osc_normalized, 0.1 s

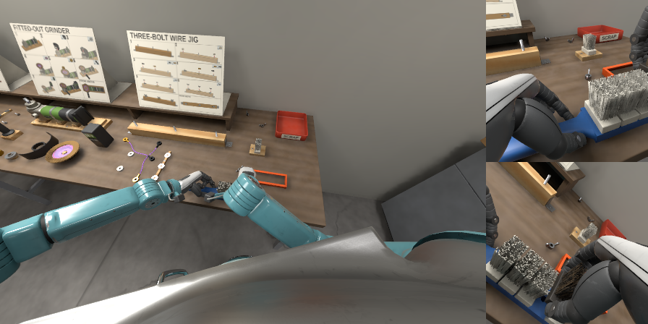R 354 -79 74, 0 0 -100, 92 -40 0, 43, tips 16 18 125, 21 76 125, 4 76 125. L 408 39 13, -24 -57 -79, -92 40 -1, 11, tips 17 -27 124, 16 -63 125, 7 -45 62. Base. Head -13 54. Camera 112 -16 584, 57 -13 -81, -23 -97 0

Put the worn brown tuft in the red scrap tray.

[0.039, -0.037, 0.080, 0.000, -0.009, 0.000, 0.41, 0.000, 0.000, 0.000, 0.000, 0.000, 0.000, 0.000, 0.000, 0.000, 0.000, 0.000, 0.000, 0.000, 0.000, 0.000, 1.00, 0.000, 0.000, 0.000, 0.000, 0.000, 0.000, 0.000, 0.000, 0.000, 0.000, 0.000, 0.000, 0.000, 0.000]
